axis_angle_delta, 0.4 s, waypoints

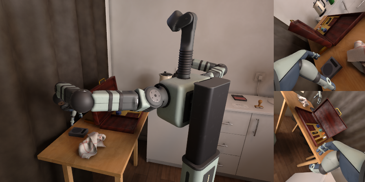R 403 -312 164, -1 1 -100, 58 81 0, 40, tips 13 13 104, 20 66 105, 5 66 105, -8 34 55. L 452 437 128, -1 -1 -100, -67 75 0, 81, tips 13 11 103, 20 -87 105, 5 -90 105, -9 -34 55. Base. Camera -466 707 637, 74 -58 -34, -61 -79 1

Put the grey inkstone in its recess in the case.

right position: -0.1 0.1 0.1; rotation: -0.44 -0.87 0.23 0.1; gripper: 4.0; thumb: 0.0 0.0 0.0; index: 0.0 0.0 0.0; middle: 0.0 0.0 0.0; ring: 0.0 0.0 0.0
left position: 4.2 -1.7 -5.3; rotation: -0.23 -0.29 -0.93 0.5; thumb: 0.0 -0.1 0.1; index: 0.0 -0.1 0.0; middle: 0.0 0.0 0.0; ring: 0.0 0.0 0.0
base: 0.0 0.0 0.0
